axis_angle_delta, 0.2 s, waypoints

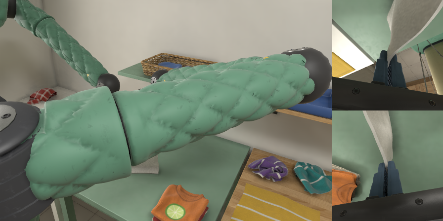R 695 -81 1024, -10 14 -98, 82 57 0, 3. L 573 97 1012, -13 20 -97, -74 -67 -4, 3. Base. Camera -31 -546 1558, 77 43 -46, 50 -87 3

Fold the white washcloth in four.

right position: 1.4 1.1 -1.6; rotation: -0.52 -0.70 0.49 0.1; gripper: 0.0
left position: 1.4 1.0 -1.6; rotation: -0.11 -0.91 -0.40 0.2; gripper: 0.0
base: 0.0 0.0 0.0
